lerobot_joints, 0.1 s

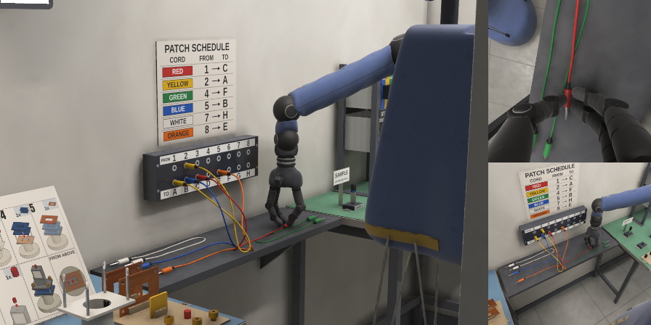R joints 101 49 -122 105 -65 1 133, 725 -357 847, 0 1 -100, 98 19 0, 6, tips 0 -16 177, 15 13 178, -15 13 178. Torso joints 724. Base. Camera -635 1636 1481, 60 -78 -18, -79 -61 0
{"j1.pos": 101.3, "j2.pos": 49.2, "j3.pos": -122.3, "j4.pos": 104.6, "j5.pos": -65.2, "j6.pos": 1.3, "j7.pos": 132.6, "grip.pos": 4, "thumb_x.pos": 0.0, "thumb_y.pos": -15.7, "thumb_z.pos": 177.0, "index_x.pos": 15.2, "index_y.pos": 13.3, "index_z.pos": 178.2, "middle_x.pos": -15.2, "middle_y.pos": 12.9, "middle_z.pos": 177.8, "t1.pos": 724.1, "forward.pos": 0.0, "left.pos": 0.0, "turn_left.pos": 0.0}

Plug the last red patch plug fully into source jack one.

{"j1.pos": 101.0, "j2.pos": 48.2, "j3.pos": -122.4, "j4.pos": 103.0, "j5.pos": -64.7, "j6.pos": 1.7, "j7.pos": 132.1, "grip.pos": 4, "thumb_x.pos": 0.0, "thumb_y.pos": -16.5, "thumb_z.pos": 177.6, "index_x.pos": 15.2, "index_y.pos": 12.8, "index_z.pos": 178.3, "middle_x.pos": -15.2, "middle_y.pos": 12.5, "middle_z.pos": 178.0, "t1.pos": 723.7, "forward.pos": 0.1, "left.pos": 0.0, "turn_left.pos": 0.0}
